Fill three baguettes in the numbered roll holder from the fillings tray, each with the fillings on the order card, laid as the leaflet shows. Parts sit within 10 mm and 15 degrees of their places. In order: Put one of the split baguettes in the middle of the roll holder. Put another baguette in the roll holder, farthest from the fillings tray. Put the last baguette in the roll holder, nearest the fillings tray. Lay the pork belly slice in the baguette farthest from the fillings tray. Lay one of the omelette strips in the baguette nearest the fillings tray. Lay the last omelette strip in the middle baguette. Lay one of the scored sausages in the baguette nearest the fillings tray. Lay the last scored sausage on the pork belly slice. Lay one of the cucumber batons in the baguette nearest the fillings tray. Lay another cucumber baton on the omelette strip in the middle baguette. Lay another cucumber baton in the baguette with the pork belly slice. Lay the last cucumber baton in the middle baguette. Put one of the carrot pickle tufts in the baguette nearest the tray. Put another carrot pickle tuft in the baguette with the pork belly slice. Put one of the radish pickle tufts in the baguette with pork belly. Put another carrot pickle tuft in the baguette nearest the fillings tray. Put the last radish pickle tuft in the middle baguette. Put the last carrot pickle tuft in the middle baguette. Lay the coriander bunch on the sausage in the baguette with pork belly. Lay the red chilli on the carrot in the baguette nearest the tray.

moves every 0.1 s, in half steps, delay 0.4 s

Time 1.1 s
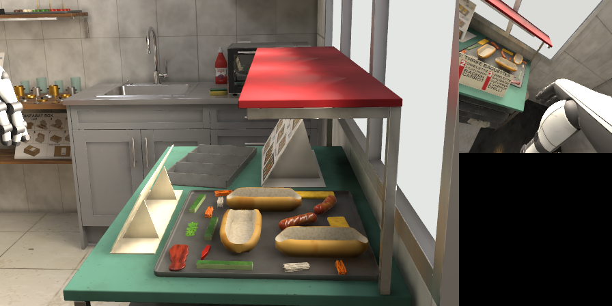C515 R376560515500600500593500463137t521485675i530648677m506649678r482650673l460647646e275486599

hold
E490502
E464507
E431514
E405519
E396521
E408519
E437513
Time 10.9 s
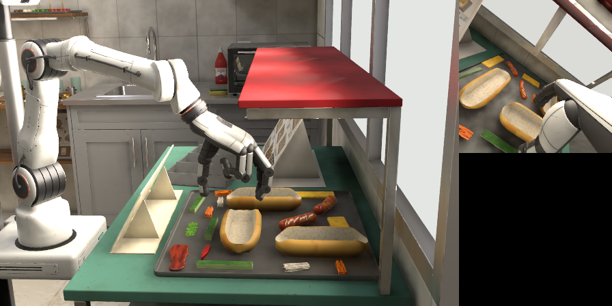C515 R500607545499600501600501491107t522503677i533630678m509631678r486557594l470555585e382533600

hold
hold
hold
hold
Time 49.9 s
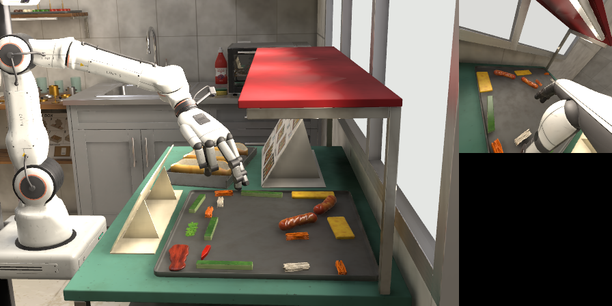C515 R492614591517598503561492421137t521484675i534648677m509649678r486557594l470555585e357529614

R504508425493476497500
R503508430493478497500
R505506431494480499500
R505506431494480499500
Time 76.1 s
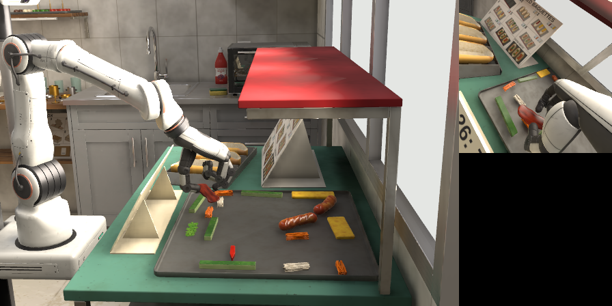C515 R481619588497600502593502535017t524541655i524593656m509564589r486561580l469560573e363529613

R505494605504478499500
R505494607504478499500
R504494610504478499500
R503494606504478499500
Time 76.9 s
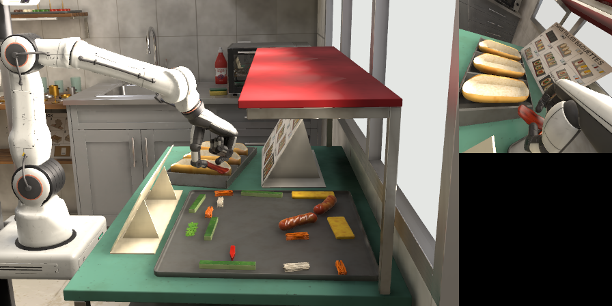C515 R483617635496600501576503565017t524541655i524593656m509564589r486561580l469560572e364529614

R503496608504478499500
R503498606504478499500
R503498608504478499500
R505498607503478497500
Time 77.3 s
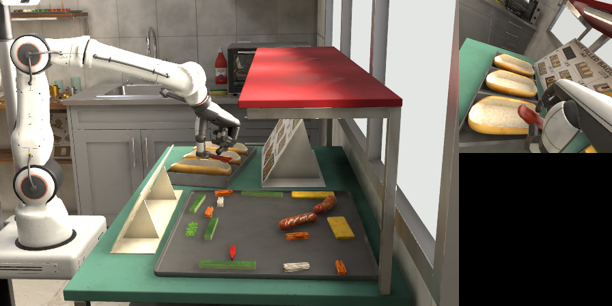C515 R484616656496600500566503575017t524541655i524593656m509564589r486561580l469560572e369530615

R505498607503478497500
R503498604504478499500
R503498604506478499500
R504498591506482499500
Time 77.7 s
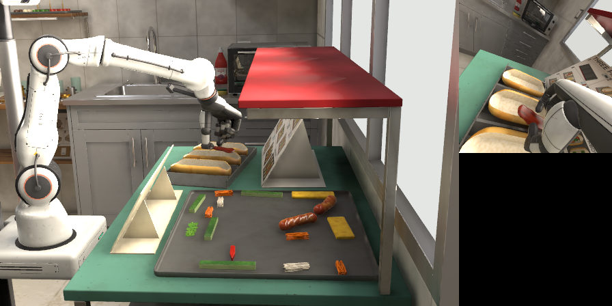C515 R485616683496600499550503587017t524541655i524593656m509564589r486561580l469560572e381532621

R502498575504484499500
R502496555504488499500
R502498534504494499500
R501498514
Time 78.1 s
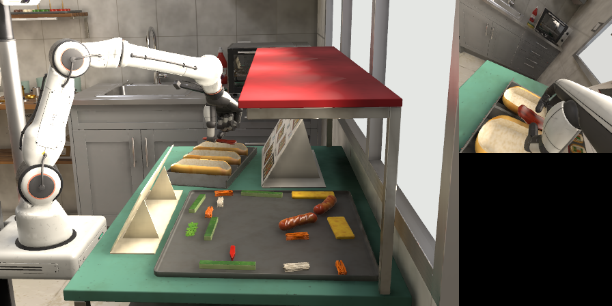C515 R486616706496600499534502594017t524541655i524593656m509564589r486561580l469560572e392536629

hold
R500496498502500500500
R500498498
hold
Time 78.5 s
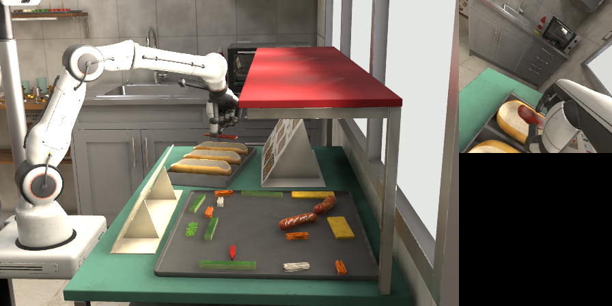C515 R487615716496600500527501596017t524541655i524593656m509564589r486561580l469560572e396538633

R500506498
R499516496
R499526496502500500500
R499528496
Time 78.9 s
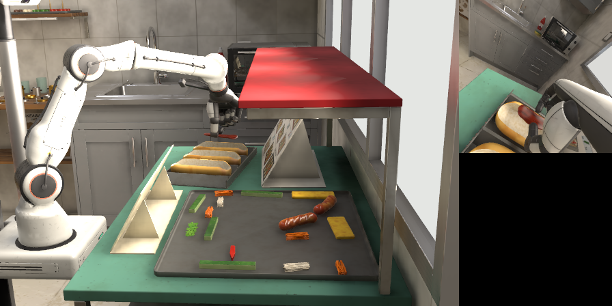C515 R487615717496600501527501596017t524541655i524593656m509564589r486561580l469560572e396539633

R500524498
R500516498
Rt500501500i500499500
Rt500499500i500501500
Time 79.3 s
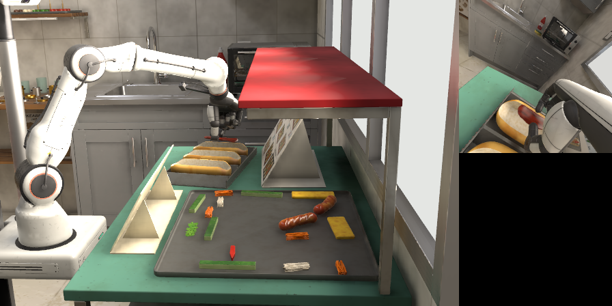C515 R487620717496600501527500596017t524541655i524593656m509564589r486561580l469560572e397539633

Rt500498500i500502500
R498498498t500497500i500503500m500499502r500499501l500499501
Rt499493500i499506500m500499507r500496504l501497504
Rm500499508r500496506l502496506
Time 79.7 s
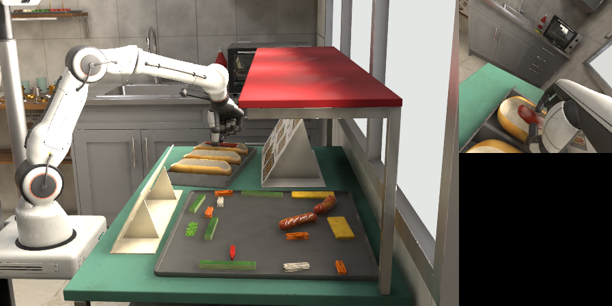C515 R487623717496600501527500596017t524541655i524593656m509564589r486561580l469560572e397539633

Ri499504500m500500509r500498508l501498507
Rm500500508
Rm500499507r500500503l500500503
Rr500500503l501500502
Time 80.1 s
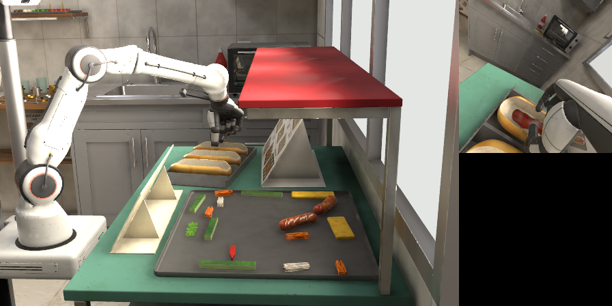C515 R487623717496600501527500596021t524537655i524596656m509563592r486559581l469558574e397539633

Rr500500503l501500503
Rm500500501r500500503
Rr500500503l500500502
hold
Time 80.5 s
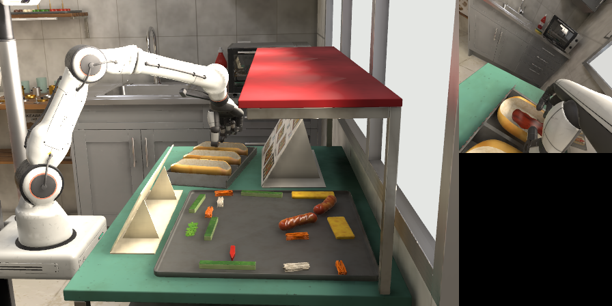C515 R487623717496600501527500596027t523533655i523600656m509562604r486557589l469556581e397539633

hold
hold
hold
R497498497
hold
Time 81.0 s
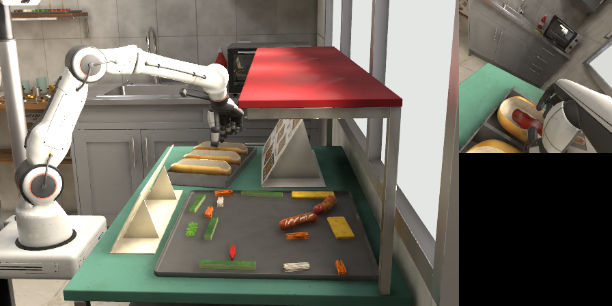C515 R487623717496600501527500596027t523533655i523600656m509562605r486557594l470556584e397539633

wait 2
R499484494498502500500
R500468490494504501500t500498501i500502502
R502458479496508501500t497493511i498507512
R502458465500514502500t497490517i498512521
R507458441502520502500t499485518i499514517
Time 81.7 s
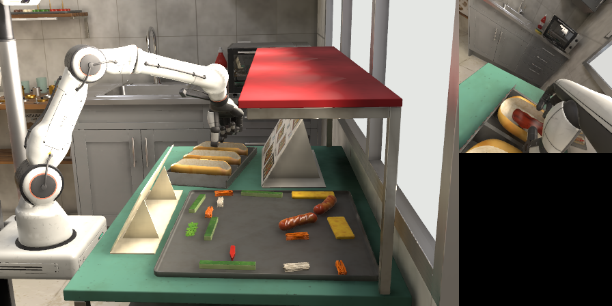C515 R487623716496600501527500596027t523533655i523600656m509562605r486557594l470556584e397539633

R509464422504524501500t502484511i500510507
R514472405508526498500t502484504i500516501
R513478395508528498500t502482501i500519501
R514484388508528498500t502481500i500518501
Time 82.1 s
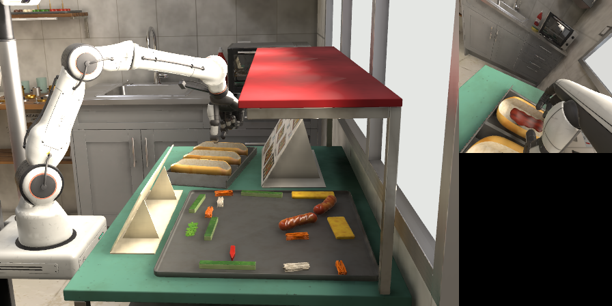C515 R488616712495600500534502594038t521526666i521609670m509562605r486557594l470556584e394537631

R516486390507528496500t499483500i500516499
R516488390505528497500t498486498i501511498
R516488390505528497500i501507498
R517488390505528497500i500503499
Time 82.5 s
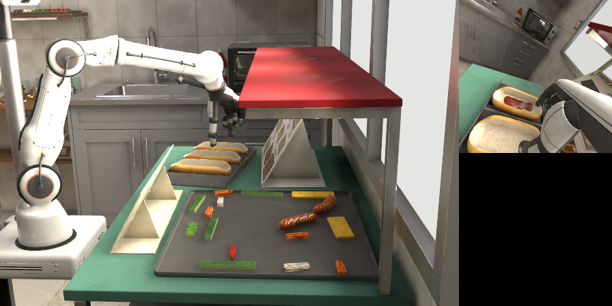C515 R491609689497600507554496584075t523502677i521634678m509562605r486557594l470556584e382532620

R517488392505528497500
R521490391505528495500
R524492394503528495500
R528494393503530495500
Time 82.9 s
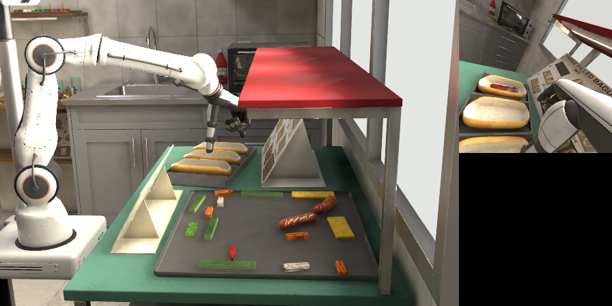C515 R495607669501599514569489571098t522486675i522647677m509562605r486557594l470556584e375530616

R535496398503530495500
R545502408503528495500
R553506416503528495500
R566514428503530495500
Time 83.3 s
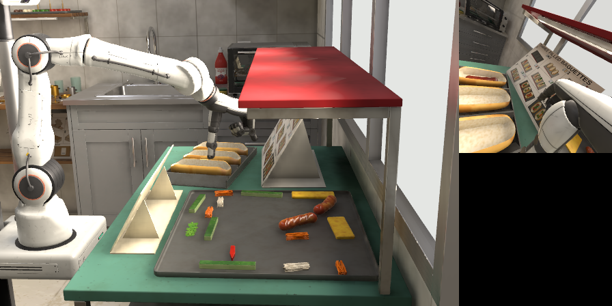C515 R501604642509598519584483551100t522484675i521648676m509562605r486557594l470556584e369530613

R579518441501530496500
R590526455501528496500
R597530466501528494500
R597534476501526494500
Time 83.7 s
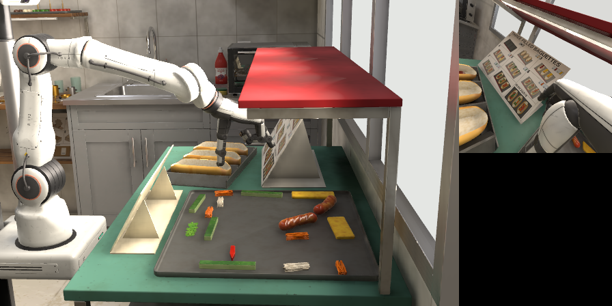C515 R512605622516597520593478531100t522484675i521648676m509562605r486557594l470556584e375530611

R597534485501526494500
R588534491501522494500
R573528496501518494500
R551520499499514494500
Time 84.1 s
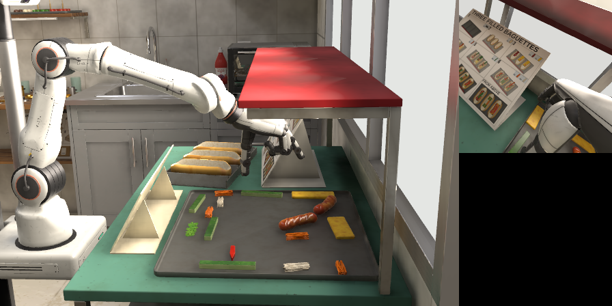C515 R532611612521596518597477510100t522484675i521648676m509562605r486557594l470556584e391534609

R533512501499510496500
R517504502
hold
hold
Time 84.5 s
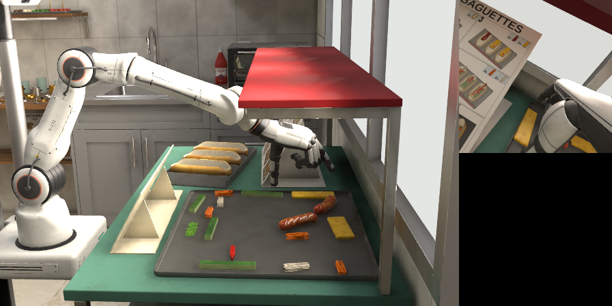C515 R550618609525595516597476495100t522484675i521648676m509562605r486557594l470556584e404540608

hold
hold
hold
hold
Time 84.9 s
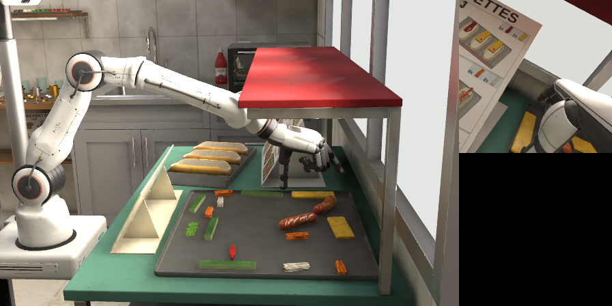C515 R554620609526595515596475492100t522484675i521648676m509562605r486557594l470556584e405541609

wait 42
R500502500500500502500t499504501i500496501
R504508499500500508500
R506514499501500514500t500504501i500497501
R508518498502500518500t500502501
R509520496502500520500
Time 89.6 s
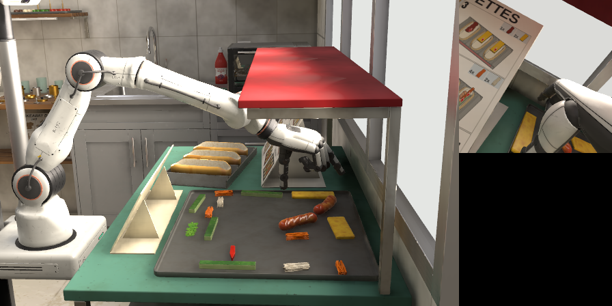C515 R554620610526595515596475492099t522485675i521647677m509562605r486557594l470556584e406541609

R509522496500500520500
R505520497500500516500
R502518500500500510500
R500514500502500508500
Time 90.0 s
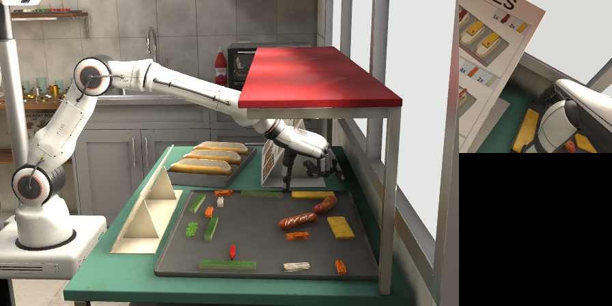C515 R555624610515597516599486492094t521488676i521644677m509562605r486557594l470556584e410544608

R500512500501500506500
R500506498
hold
R498500500500500500500
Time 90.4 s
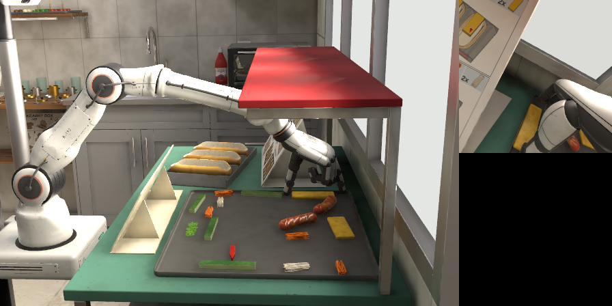C515 R556629609503598517600498492093t521489677i521644678m509562605r486557594l470556584e419551607

R498500500t500505500i500493500
Rt500510500i500487500
Rt500511500i500487500
Rt500512500i500494500
Rt500502501i500497501
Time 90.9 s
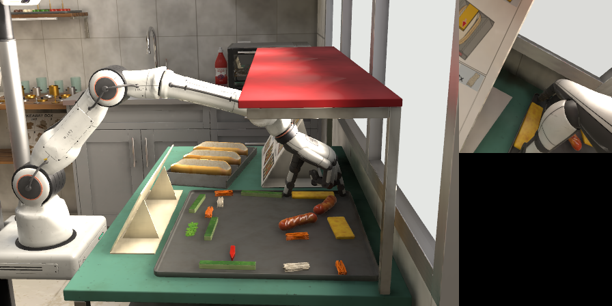C515 R556630609502598518600500492093t521489677i521644678m509562605r486557594l470556584e420551607

Rt500505501i500493501m500500498r500500498l501500499
Rt500507501i500489501m500499495r500500496l501500496
Ri500490501r500500496
Rt500509501m500500495r500500496l501501496
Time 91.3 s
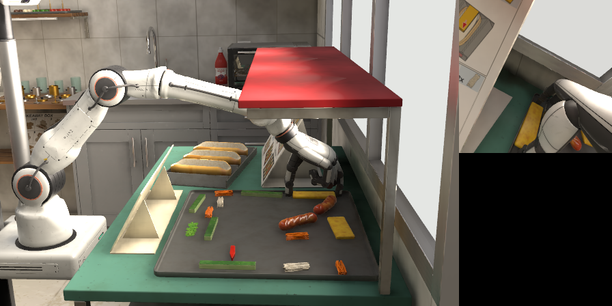C515 R556630609501598518600500492081t522496676i521633677m509562605r486557594l470556584e420551607

Rt500510502m500500495r500500496l501501496
Rr500500496
Rt500510501m500500496r499501496l500501497
Ri501492501m500500496r499501496l500501497
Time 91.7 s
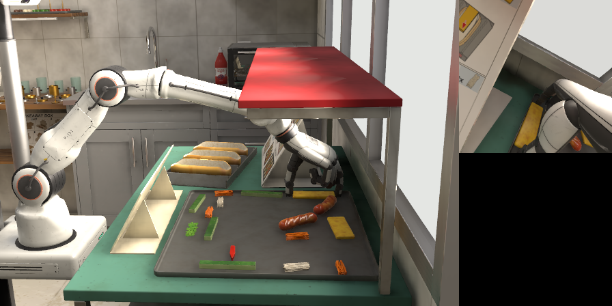C515 R556630609502598518600500492079t522496676i521631678m509561601r486557590l470556581e420551607

R496500499502500498500
R496492499502500491500m500501496r500501496l500501497
R491482498503500487500
R483472498506500482500
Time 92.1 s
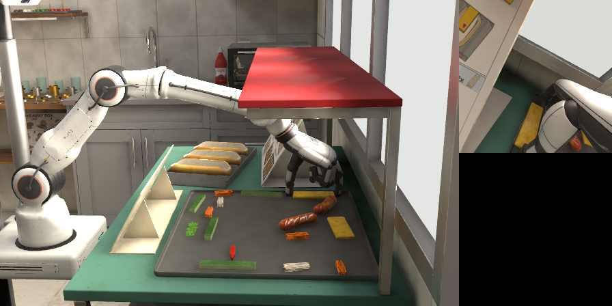C515 R556629609502598518600500492078t522497677i521630678m509562595r486557585l470557577e420551607

R472468496506502482500m500502498r500502499l500501499
R462468496503504487500
R448470505502506491500
R430470518503506495500r499502499
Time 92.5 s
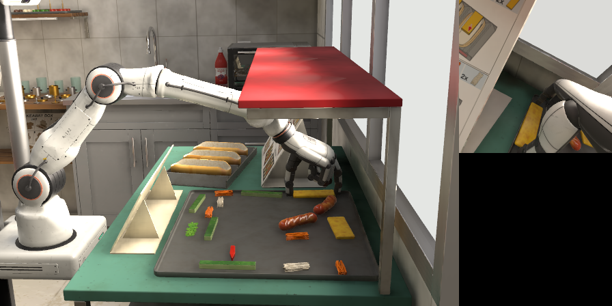C515 R555627609508598519599493492078t522497676i522630678m509563591r486558581l469559573e414547607

R416470529500506502500
R407472535499508506500
R401474542497508507500
R402478546498506509500
